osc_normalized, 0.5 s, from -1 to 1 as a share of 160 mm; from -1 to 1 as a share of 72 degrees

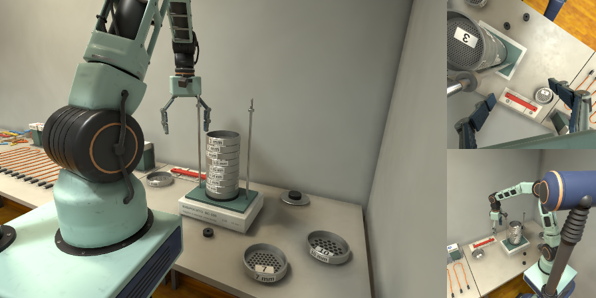R 501 96 263, -1 0 -100, -63 78 0, 126. Base. Camera -240 -299 465, 90 31 -31, 33 -94 2

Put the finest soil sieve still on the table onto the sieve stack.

[0.207, 0.494, -0.504, 0.001, 0.000, -0.004, -0.83, 0.000, 0.000, 0.000]
